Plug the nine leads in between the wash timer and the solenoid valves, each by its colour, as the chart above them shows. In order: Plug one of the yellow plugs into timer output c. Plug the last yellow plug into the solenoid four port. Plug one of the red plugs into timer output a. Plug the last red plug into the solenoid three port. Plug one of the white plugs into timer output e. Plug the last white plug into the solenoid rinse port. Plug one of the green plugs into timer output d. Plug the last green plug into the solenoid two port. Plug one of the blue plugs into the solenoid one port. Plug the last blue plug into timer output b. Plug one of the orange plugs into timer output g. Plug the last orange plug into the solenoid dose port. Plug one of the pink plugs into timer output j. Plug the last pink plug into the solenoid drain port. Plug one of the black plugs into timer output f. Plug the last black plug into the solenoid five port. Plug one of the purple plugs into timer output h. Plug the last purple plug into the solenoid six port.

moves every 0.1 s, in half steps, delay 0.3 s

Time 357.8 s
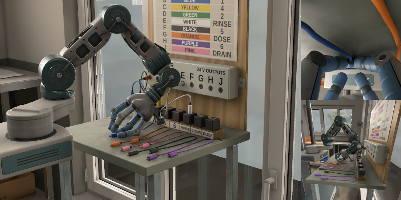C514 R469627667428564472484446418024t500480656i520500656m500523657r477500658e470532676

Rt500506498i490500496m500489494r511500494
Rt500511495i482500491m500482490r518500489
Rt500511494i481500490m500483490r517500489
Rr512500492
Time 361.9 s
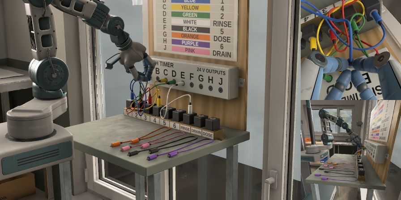C514 R495589724546576546519440578009t500482655i518500655m500510653r491500653e410508660

R511508521493488483500
R511506512t500509496i485500492m500491495r509500495
R507504507t500504499i492500497m500498499r502500499
Rt500503499i494500497m500499500r501500500
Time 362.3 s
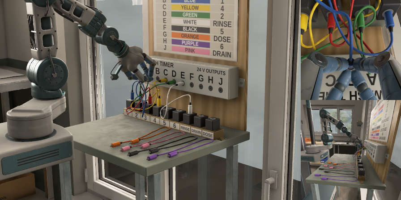C514 R497591730555565552487445583009t500482655i518500655m500510653r491500653e412508661

hold
Ri493500497
R500500500
hold
R503500503t500506498i491500496m500496498r504500498
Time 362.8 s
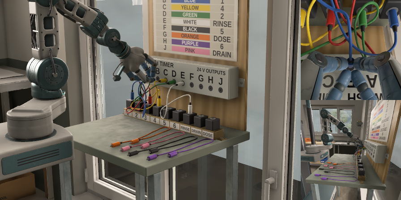C514 R498591732556565552485446583012t500481656i519500656m500512654r489500654e414508663

R507498504501500499500i490500496
R509498505m500495498
R507498507500500500500r505500498
R506500505
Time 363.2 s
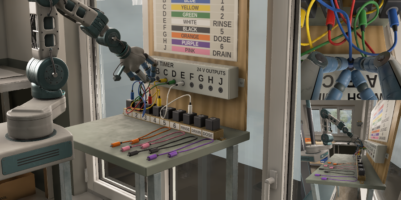C514 R498591732556565552486446583011t500481656i519500656m500512654r490500654e414508663

R504500504
R504500504
hold
R503500503
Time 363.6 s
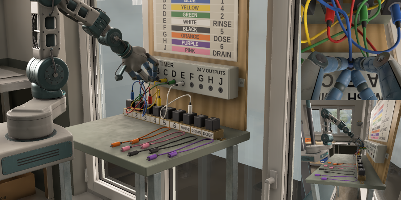C514 R500591733556565552486446583011t500481656i518500656m500511654r490500654e416508664

Rt500508497i488500495m500493497r506500497
R504500504t500509496i486500493m500491495r509500495
Rt500511495i483500491m500488493r511500493
Rt500513494i480500490m500486492r514500492
Rt500514493i478500488m500484490r516500490
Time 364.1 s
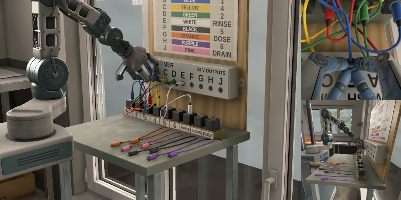C514 R500591734556565552486446583010t500481656i518500656m500511654r490500654e417508664

Rt500516492i476500486m500482489r518500489
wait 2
R506500505
R507500507
R510498507
